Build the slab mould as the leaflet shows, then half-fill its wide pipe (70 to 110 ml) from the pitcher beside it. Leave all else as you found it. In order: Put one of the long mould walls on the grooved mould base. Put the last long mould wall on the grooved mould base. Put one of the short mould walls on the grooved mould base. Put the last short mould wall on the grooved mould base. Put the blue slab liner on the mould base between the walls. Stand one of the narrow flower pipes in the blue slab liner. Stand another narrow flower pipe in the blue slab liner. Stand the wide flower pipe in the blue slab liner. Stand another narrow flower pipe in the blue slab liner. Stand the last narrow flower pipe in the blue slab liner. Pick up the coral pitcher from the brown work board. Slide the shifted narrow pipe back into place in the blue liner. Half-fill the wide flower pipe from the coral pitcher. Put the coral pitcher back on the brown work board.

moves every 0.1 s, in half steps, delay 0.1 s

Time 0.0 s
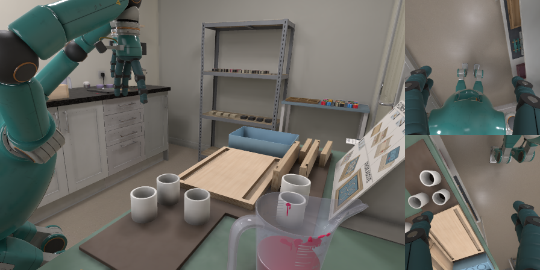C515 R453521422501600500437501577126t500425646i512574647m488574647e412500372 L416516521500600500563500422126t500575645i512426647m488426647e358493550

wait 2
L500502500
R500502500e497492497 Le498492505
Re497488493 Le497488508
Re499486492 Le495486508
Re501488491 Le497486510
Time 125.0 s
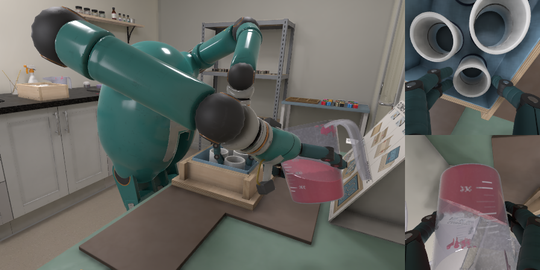C515 R554545364579546539441543568097t500443646i512556647m488557647e442491365 L527565422500600500599500485065t500541645i512460646m488459647e537473488

L505444514500504500500
L521450542500510500500
R500498503 L536464573500518500500
R500498513 L546476588501522502500
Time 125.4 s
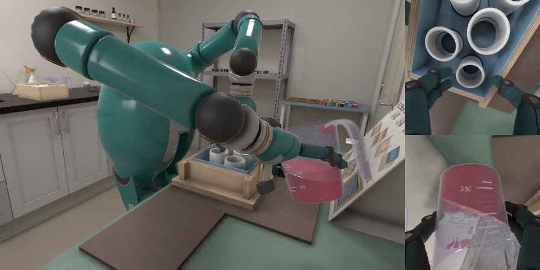C515 R554545364579546539441543568097t500443646i512556647m488557647e442491365 L530555428501600500598499480065t500542645i512460646m488459647e542464497

R499498526 L548482591501524502500e543464578
R499496546 L546486593500524500500e539468583
R498498564502502499500 L544486589502522499500
R499494576 L540486577502520499500
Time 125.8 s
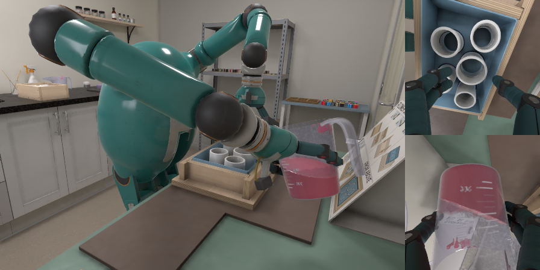C515 R554545372579546539441543568097t500443646i512556647m488557647e440490365 L540551447500600499593500463065t500542645i512460646m488459647e551457515

R498498578 L533490565501516502500
R498498578 L525494547501512502500
R497498577 L514496529
R497498577500502500500 L505498514502502499500
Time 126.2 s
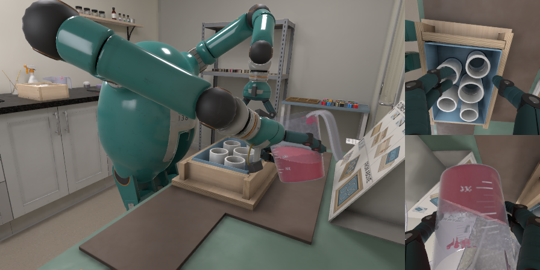C515 R554545388580546539442543569097t500443646i512556647m488557647e439488366 L546549460500600500588500453065t500542645i512460646m488459647e555456526

R498498571
R499498553
R499500533
R499498516
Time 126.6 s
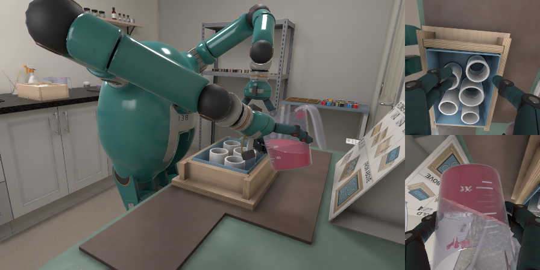C515 R554545402580546538443543570097t500443646i512556647m488557647e441486366 L547549461500600500588500453065t500542645i512460646m488459647e555456526

hold
R498496501
hold
hold
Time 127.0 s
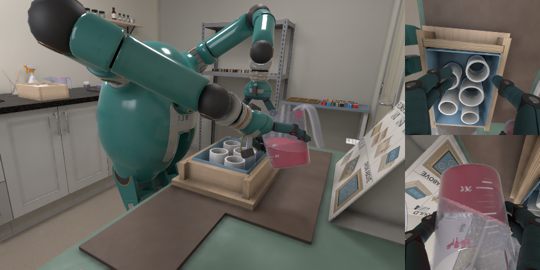C515 R554544403580546538443543570097t500443646i512556647m488557647e441486366 L547549461500600500588500453065t500542645i512460646m488459647e555456526

hold
hold
hold
hold
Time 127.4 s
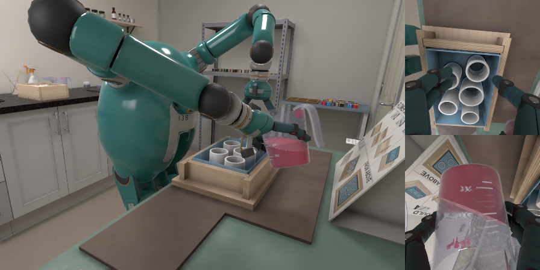C515 R554544403580546538443543570097t500443646i512556647m488557647e441486366 L547549461500600500588500453065t500542645i512460646m488459647e555456526

hold
hold
R498498501494500495500
R498498501488500491500
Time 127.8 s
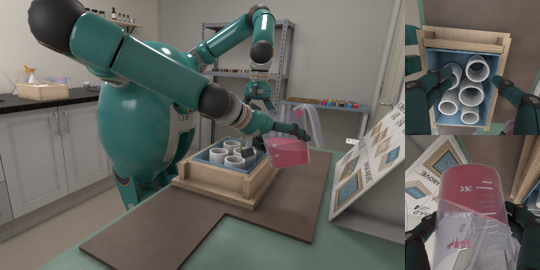C515 R554544403581546538443543570097t500443646i512556647m488557647e441486366 L547549461500600500588500453065t500542645i512460646m488459647e555456526

R498496501483502490500
R497496502480500490500
R496496505479500488500
R498498507476500488500
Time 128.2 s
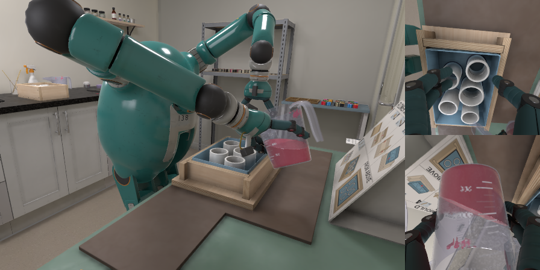C515 R554544403584544532447556563097t500443646i512556647m488557647e440486366 L547549461500600500588500453065t500542645i512460646m488459647e555456526

R496496508476500488500
R496496511476500488500
R493496510476500488500
R494492512479500488500
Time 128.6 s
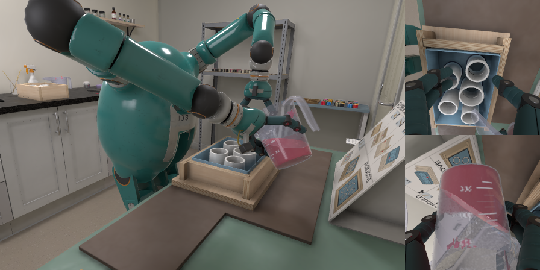C515 R553544405588541524453571552097t500443646i512556647m488557647e440485366 L547549461500600500588500453065t500542645i512460646m488459647e555456526

R494490509483500490500
R496488508485500494500
R496492505
hold
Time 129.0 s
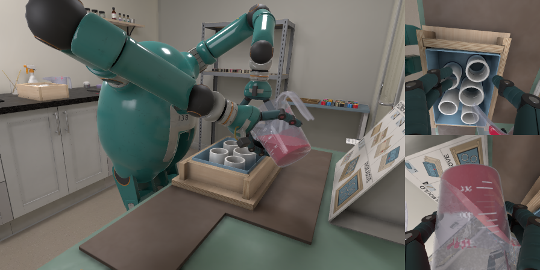C515 R552542407590538519457580543097t500443646i512556647m488557647e441483367 L547549461500600500588500453065t500542645i512460646m488459647e555456526

hold
hold
hold
hold
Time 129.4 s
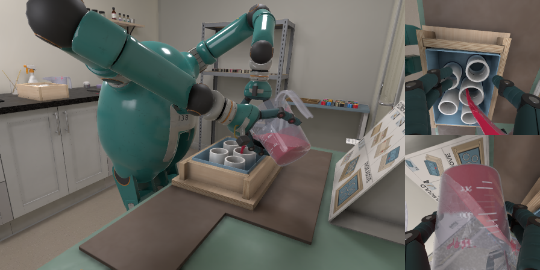C515 R552542407590539519457580543097t500443646i512556647m488557647e441484367 L547549461500600500588500453065t500542645i512460646m488459647e555456526

hold
hold
hold
hold
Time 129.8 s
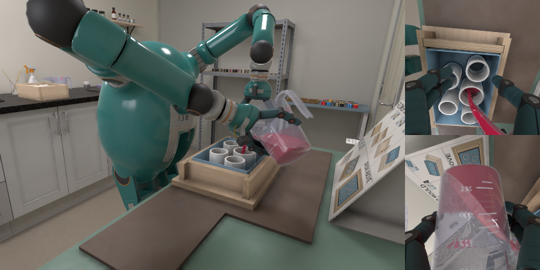C515 R552542407590539519457580543097t500443646i512556647m488557647e441484367 L547549461500600500588500453065t500542645i512460646m488459647e555456526

hold
hold
hold
hold
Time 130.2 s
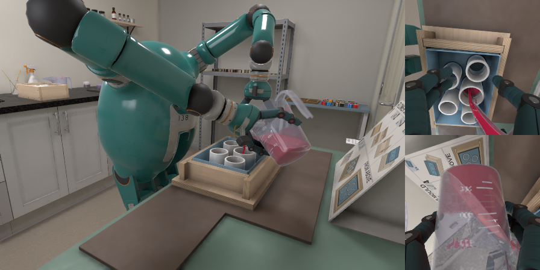C515 R552542407590539519457580543097t500443646i512556647m488557647e441484367 L547549461500600500588500453065t500542645i512460646m488459647e555456526

hold
hold
hold
hold
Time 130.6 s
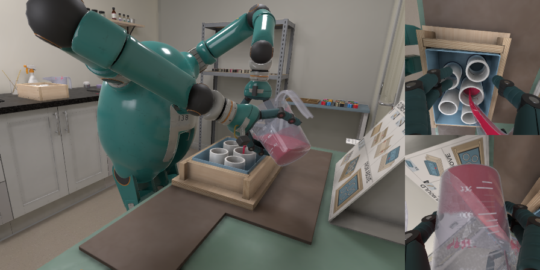C515 R552542407590539519457580543097t500443646i512556647m488557647e441484367 L547549461500600500588500453065t500542645i512460646m488459647e555456526

hold
hold
hold
hold
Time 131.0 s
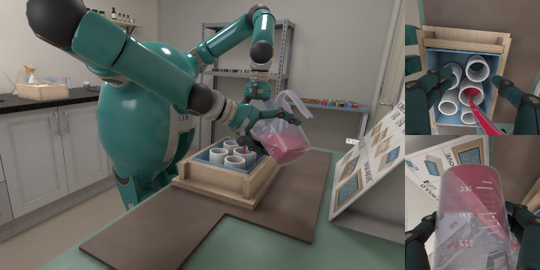C515 R552542407590539519457580543097t500443646i512556647m488557647e441484367 L547549461500600500588500453065t500542645i512460646m488459647e555456526

hold
hold
hold
hold
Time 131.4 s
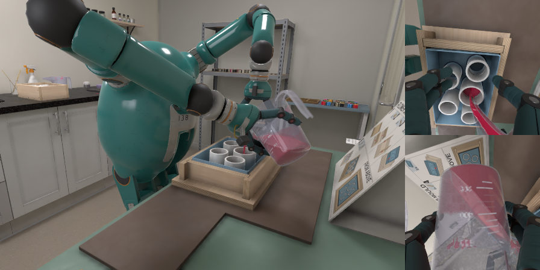C515 R552542407590539519457580543097t500443646i512556647m488557647e441484367 L547549461500600500588500453065t500542645i512460646m488459647e555456526

hold
hold
Rt500535497m500465498
hold
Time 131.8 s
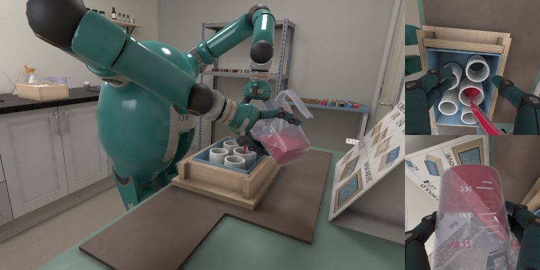C515 R552542407590539519457580543097t500443646i512556647m488557647e441484367 L547549461500600500588500453065t500542645i512460646m488459647e555456526

R500502497504500502500
R502508493511500504500
R504508489518500507500
R506506488523500510500
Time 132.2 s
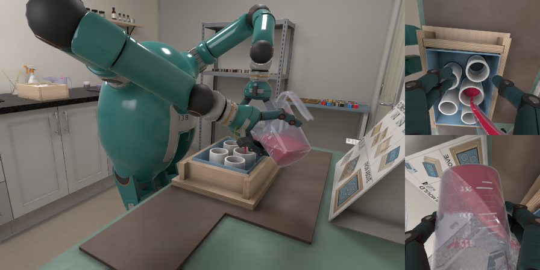C515 R552543406589540521455576547097t500443646i512556647m488557647e440485366 L547549461500600500588500453065t500542645i512460646m488459647e555456526

R506502488525500514500
R504500489528500514500
R504498492529500516500t500538496i500466497
R502500493531500515500
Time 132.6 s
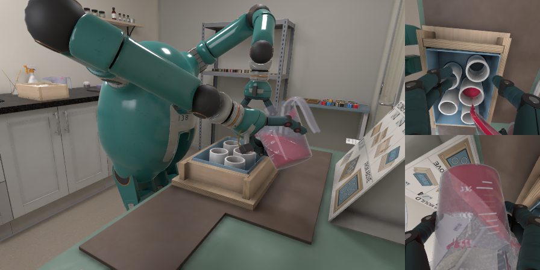C515 R554544404585543529448561560097t500443646i512556647m488557647e440486366 L547549461500600500588500453065t500542645i512460646m488459647e555456526

R502500496531500515500
R500504497529500516500
R500502500528500514500
R498504501527500513500
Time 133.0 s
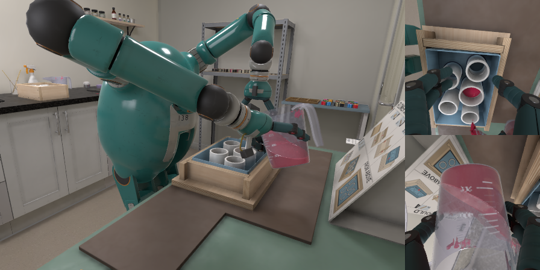C515 R554545403580545540442539572097t500443645i512556647m488557647e441487366 L547549461500600500588500453065t500542645i512460646m488459647e555456526

R497506502521500512500
R496504505516500508500
R498500504511500504500
hold
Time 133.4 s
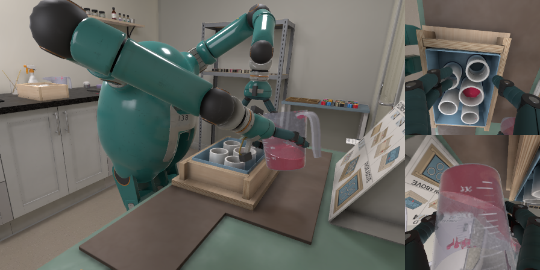C515 R553546404577545546440524576097t500443645i512556647m488557647e442488366 L547549461500600500588500453065t500542645i512460646m488459647e555456526

hold
R500500500
hold
hold
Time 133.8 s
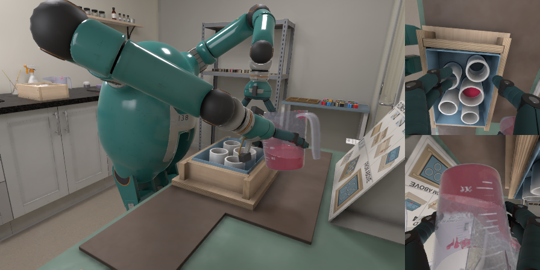C515 R553546404576544547440523576097t500443645i512556647m488557647e442489366 L547549461500600500588500453065t500542645i512460646m488459647e555456526

hold
hold
hold
hold
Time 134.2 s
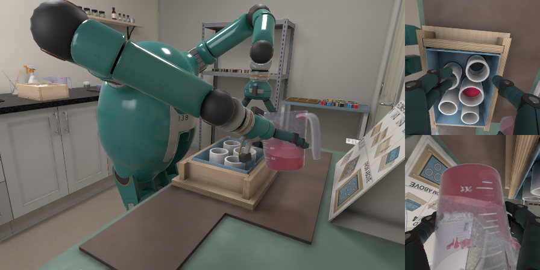C515 R553546404576544547440523576097t500443645i512556647m488557647e442489366 L547549461500600500588500453065t500542645i512460646m488459647e555456526

hold
hold
hold
hold
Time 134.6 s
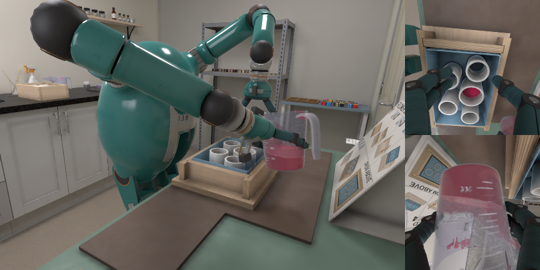C515 R553546404576544547440523576097t500443645i512556647m488557647e442489366 L547549461500600500588500453065t500542645i512460646m488459647e555456526

hold
hold
hold
hold
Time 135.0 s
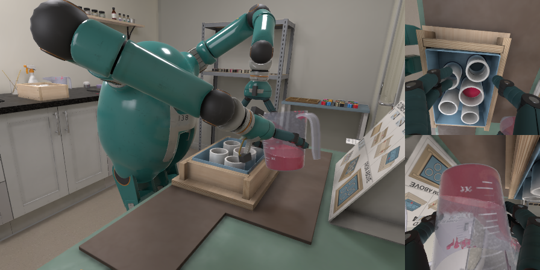C515 R553546404576544547440523577097t500443645i512556647m488557647e442489366 L547549461500600500588500453065t500542645i512460646m488459647e555456526

hold
hold
hold
R496498488502510499500 L504498509
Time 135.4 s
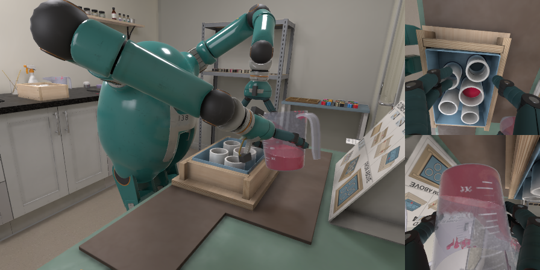C515 R553546404576544547440523577097t500443645i512556647m488557647e442489366 L547549461500600500588500453065t500542645i512460646m488459647e555456526

R492498476503520500500 L511496522
R489498468504528499500 L523492540
R490496463503532498500 L533488561
R487498460503534498500 L542486576
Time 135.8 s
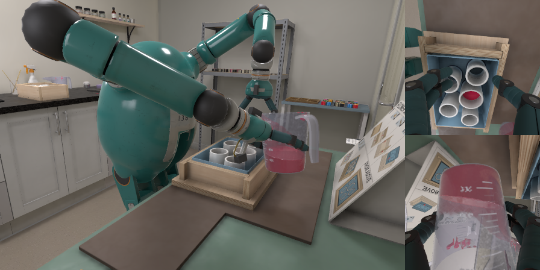C515 R552546398583543535453521586097t500443645i512556647m488557647e436490365 L550548467500600500588500453065t500542645i512460646m488459647e557455535

R489496458505536496500 L546486585
R488500457506536498500 L542488581e502496586
R489498456504536499500 L536488568
R488496454503536498500 L525490547
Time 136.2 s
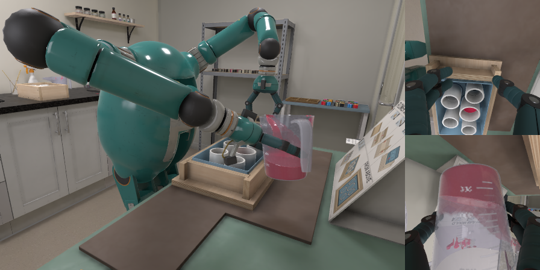C515 R550546388590541514477518596097t500443645i512556647m488557647e430493365 L559545484500600500588500453065t500542645i512460646m488459647e558455553

R488498454505538496500 L514496529
R489498456506538498500 L507498512
R491498457506536498500
R491498457503536498500
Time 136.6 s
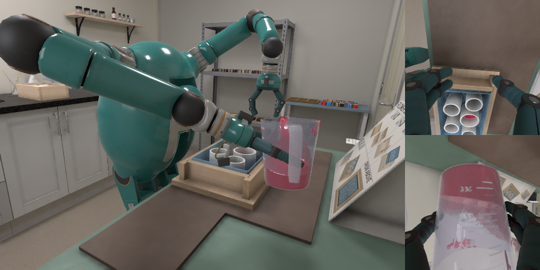C515 R547545378591539489505515599097t500443645i512556647m488557647e427495365 L562544489500600500588500453065t500542645i512460646m488459647e558455557

R489498456503536498500 L500500500500502500500
R491496457506538498500
R491498457506538498500
R492498456503536498500
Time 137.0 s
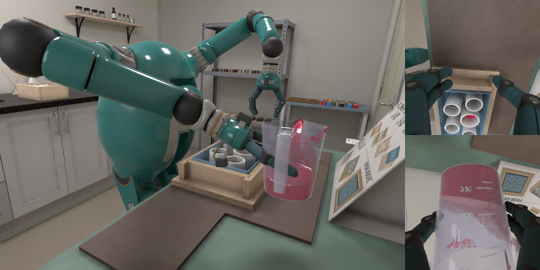C515 R545545368586538466532511594097t500443645i512556647m488557647e429497364 L562544489500600500588500452065t500542645i512460646m488459647e558455557

R490498453503536498500
R491496454504538499500
R492496456504538499500
R492496456505536496500
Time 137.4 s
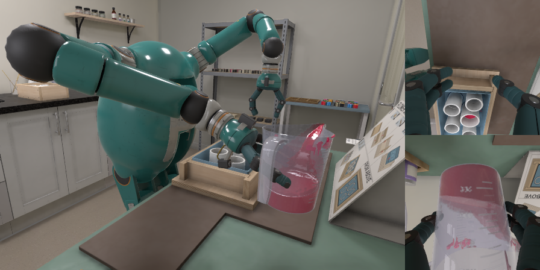C515 R543545357574539445557507582097t500443645i512556647m488557647e434499364 L562544489500600500588500452065t500542645i512460646m488459647e558455557

R491496454505536496500
R491498454504538499500
R494502455504538499500
R493516458503536498500e538514501
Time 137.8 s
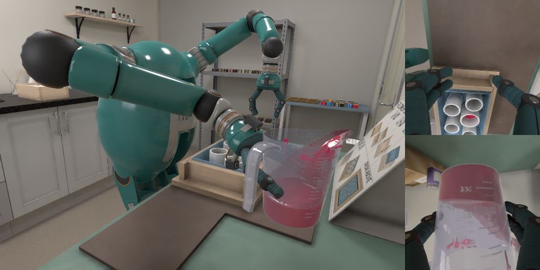C515 R540545347557540429577503564097t500443645i512556647m488557647e441501364 L562544489500600500588500452065t500542645i512460646m488459647e558455557

R493532460503532498500e537520503
R495552474502522499500e530530503
R496566488502512499500e522536503
R496578498
